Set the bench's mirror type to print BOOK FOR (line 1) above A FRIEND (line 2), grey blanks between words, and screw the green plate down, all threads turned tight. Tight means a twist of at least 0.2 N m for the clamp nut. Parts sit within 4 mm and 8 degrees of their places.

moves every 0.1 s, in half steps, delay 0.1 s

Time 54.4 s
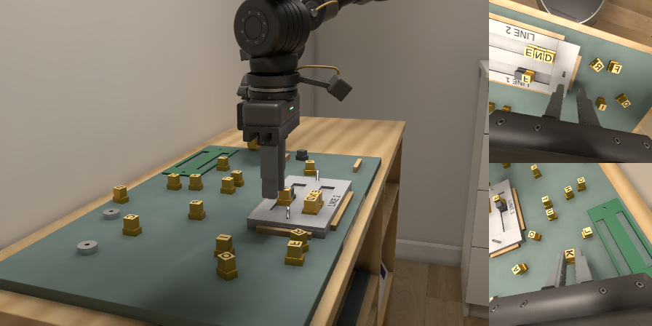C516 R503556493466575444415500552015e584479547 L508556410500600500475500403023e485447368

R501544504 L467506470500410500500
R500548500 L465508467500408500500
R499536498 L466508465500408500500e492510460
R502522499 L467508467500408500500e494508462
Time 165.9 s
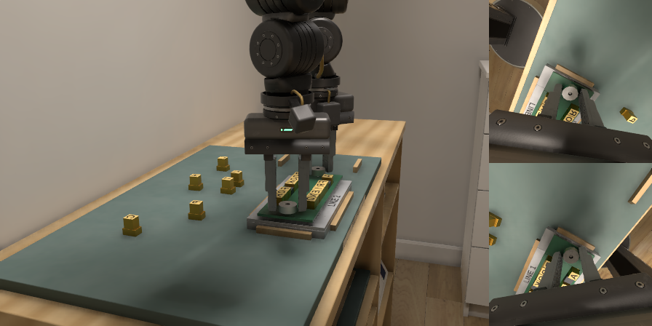C516 R530563455500600500589500545030e546464506 L514563414500600500400500499030e485455375

R500500500500394500500 L500500500500386500500
R501500502500392500500e499480488 L500500500500384500500
R500500500500392500500 L500500500500382500500
R500498500500392500500 L500500500500384500500
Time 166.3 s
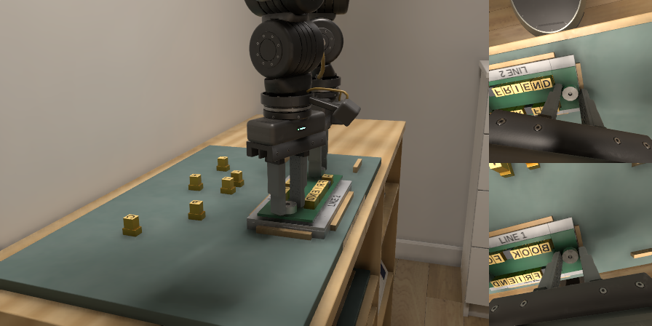C516 R530563455500600500529500596030e545461504 L514563414501600500436500423030e484457374

R500498500500392500500 L500500500500384500500e500506500
R500500500498392501500 L501500502500384500500
R500500500500392500500 L501500502500382500500
R500500500500392500500e500482490 L500500500500384500500
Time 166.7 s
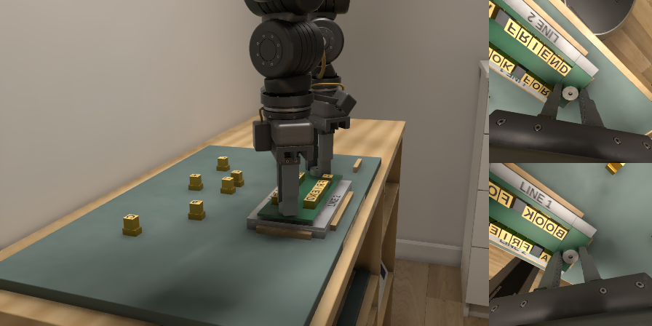C516 R530563455500600500449500586030e545458503 L514563414500600500519500402030e483459373

R499500498500392500500 L499500498500384500500e500504500
R500500500500392500500 L502500499500384500500
R501500502500392500500 L503500500499384498500
R501498502499392498500 L500500500499384498500e498506497
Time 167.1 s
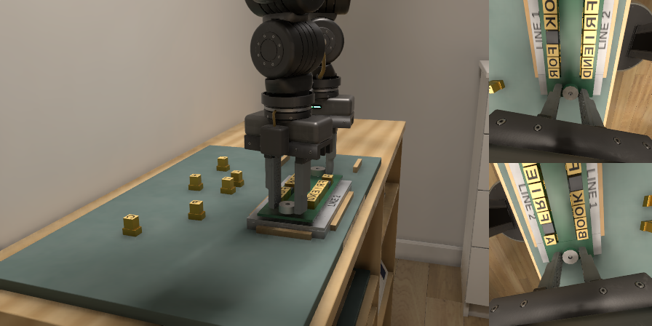C516 R530563455500600500401500512030e545454500 L514563414500600500593500462030e482461372

R500498500500396500500 L498500501500388500500
R499500498500414500500e499486488 L500500500500408500500
R500500500500440500470 L502500499500434500470
R500500500500468500500 L500498500500464500500
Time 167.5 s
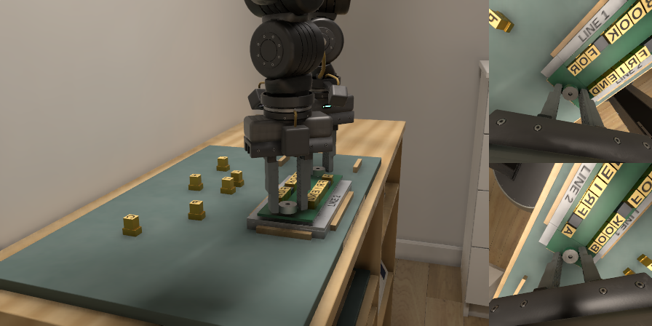C516 R530563455500600500411500454030e545452498 L514563414500600500597500525030e482462372

hold
L500500500
hold
hold
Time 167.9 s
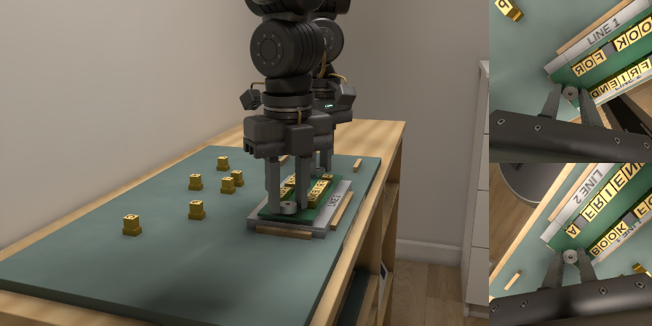C516 R530563455500600500416500446023e545451498 L514563414500600500594500535030e482463372

hold
hold
R500500500500508500500 L500500500500508500500
R500500500500546500500 L500500500500546500500
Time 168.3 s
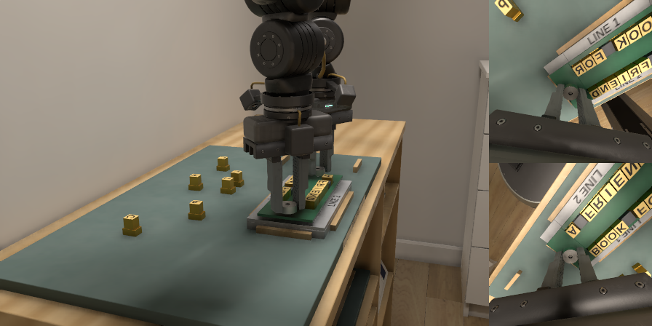C516 R530563455500600500415500447023e545451498 L514563414500600500594500534023e482463372

R500500500500588500500 L500500500500586500500e502492503
R500500500500606500500 L500500500500606500500
R500500500500608500500e500512507 L500500500500610500500
R500500500500608500500 L500500500500608500500
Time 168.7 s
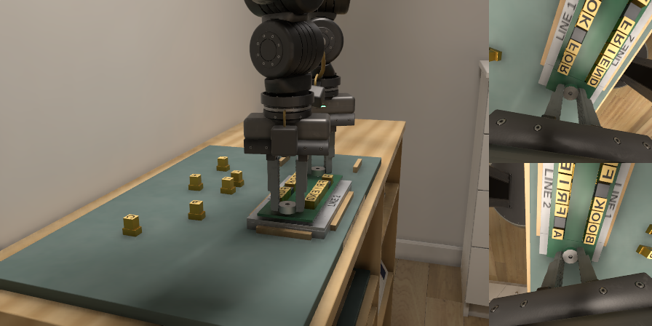C516 R530563455500600500400500508023e545454500 L514563414500600500596500471023e482462372

R500500500500610500500 L500500500500610500500e505490506
R500500500500610500500 L500500500500610500500
R500500500500610500500 L500500500500610500500
R500500500500610500500e499510506 L502500499500610500500e505490506
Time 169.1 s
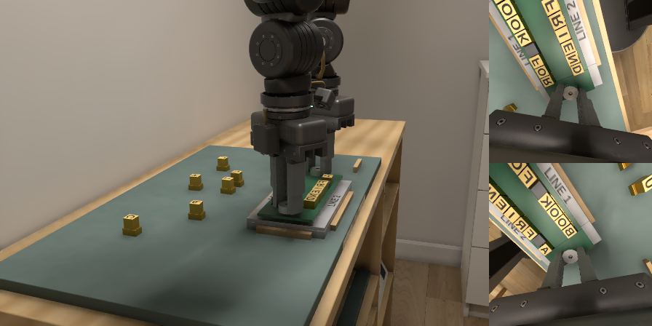C516 R530563455500600500439500579023e545457502 L514563414501600500544500410023e483460373

R500500500500610500500 L502500499500610500500
R500500500500610500500 L502500499500610500500
R500500500500610500500 L502500499500610500500e502492503
R500500500500608500500 L502500499500608500500
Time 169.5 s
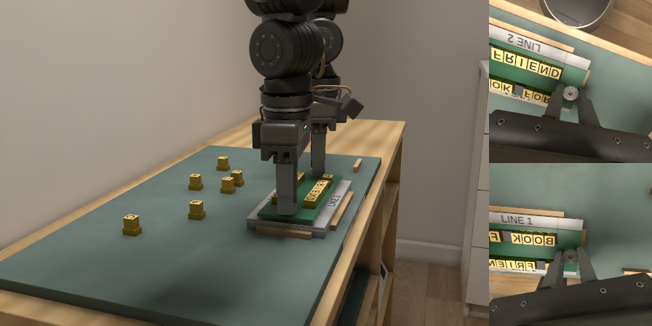C516 R530563455500600500527500596023e545461505 L514563414500600500454500411023e484458374

R500500500500610500500e500512503 L502500499500610500500
R500500500502610499500 L502500499500610500500
R500500500500610500500 L502500499500610500500e505490506
R500500500500610500500 L502500499500610500500
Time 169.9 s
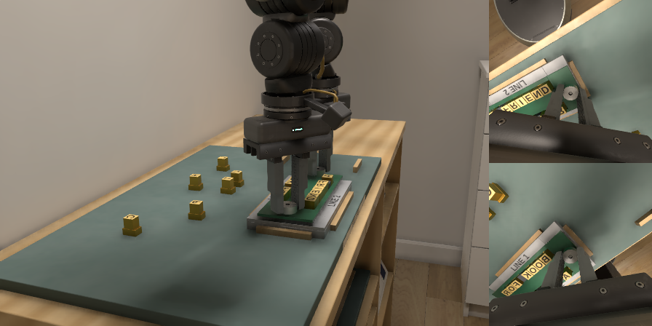C516 R530563455500600500584500554023e545463505 L514563414500600500407500464023e484457375

R500500500500610500500 L502500499500610500500
R500500500500610500500e500510503 L500500500500610500500e504492505
R500500500500608500500 L499500498500610500500
R500500500500610500500 L499500498500610500500
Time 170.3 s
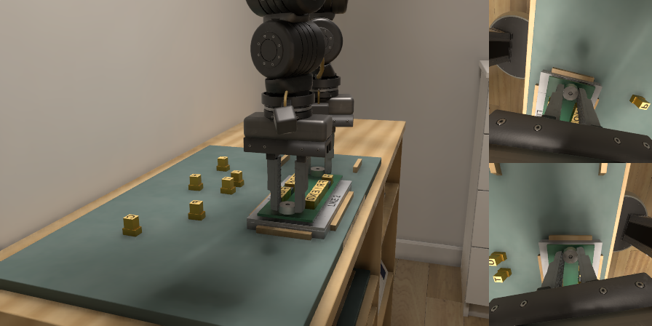C516 R530563455500600500593500465023e546467507 L514563414500600500416500555023e485455376

R500500500500610500500 L499500498500608500500e505490504
R500500500500610500500 L499500498500610500500
R500500500500604500500e501510504 L500500500498606501500
R500500500500586500500 L500500500498586501500
